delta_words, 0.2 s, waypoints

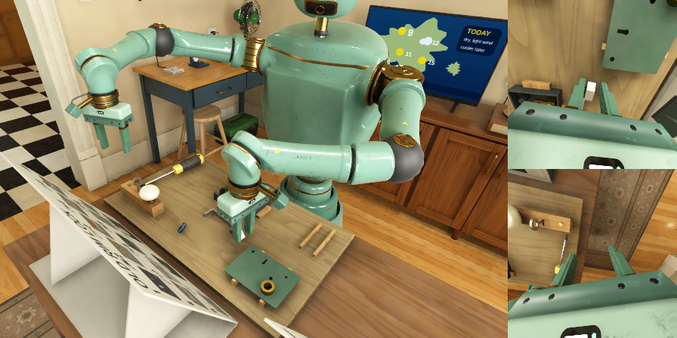R -358 424 721, 0 100 0, -97 0 25, 58. L -4 511 500, 0 100 0, -70 0 -71, 26. Base. Camera 551, 2 56 83, 100 -4 0

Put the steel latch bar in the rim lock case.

R right 0 L down 9 away 1 tipaway 0 B500500500
